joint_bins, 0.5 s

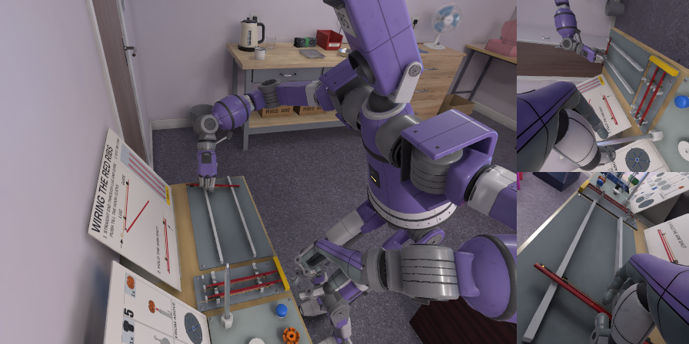R joints 85 60 -70 87 108 -60 -66, 499 -247 9, 0 0 -100, 18 98 0, 6, tips 17 32 107, 18 62 108, 6 43 74, -10 40 66. L joints 98 108 -74 131 127 -33 -103, 416 309 212, 72 1 -69, -1 100 0, 5, tips 15 -33 124, 15 -61 126, 6 -44 74, -10 -40 66. Torso joints 384. Base. Camera 611 585 710, -26 -76 -60, -96 28 7

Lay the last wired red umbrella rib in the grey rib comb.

126 132 128 133 125 135 138 3 128 130 128 128 124 128 128 128 128 128 128 128 128 128 128 128 128 128 128 13 128 128 128 128 128 128 128 128 128 128 128 128 128 128 128 128
